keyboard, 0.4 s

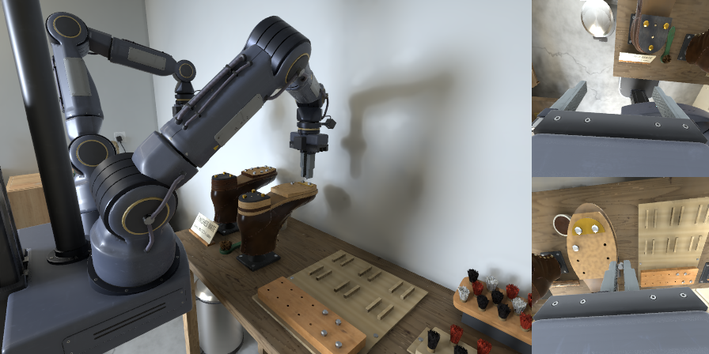R 122 213 809, -1 100 0, 62 0 -78, 10. L -270 133 977, 0 100 0, 63 0 -78, 110. Base. Camera 473, 0 27 96, 100 0 0

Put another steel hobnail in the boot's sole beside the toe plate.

R> d2 f23 w34 x10
